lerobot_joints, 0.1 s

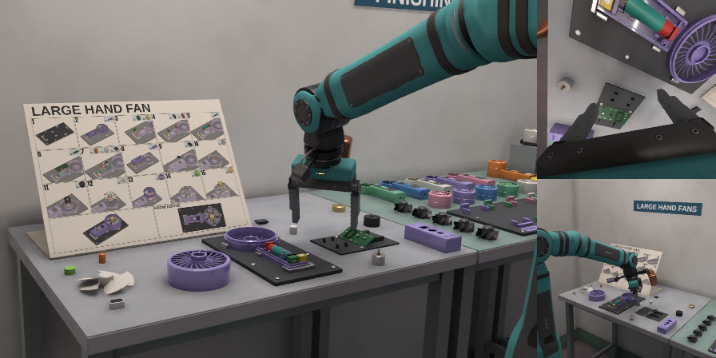R joints -21 -9 120 -13 59 53, 560 143 65, 23 -11 -97, 46 89 1, 102. Camera -556 429 373, 97 -15 -20, -15 -99 2
{"j1.pos": -20.6, "j2.pos": -9.4, "j3.pos": 120.1, "j4.pos": -12.5, "j5.pos": 59.4, "j6.pos": 53.3, "grip.pos": 93}

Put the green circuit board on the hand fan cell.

{"j1.pos": -19.0, "j2.pos": -6.9, "j3.pos": 118.9, "j4.pos": -23.5, "j5.pos": 61.9, "j6.pos": 79.3, "grip.pos": 93}
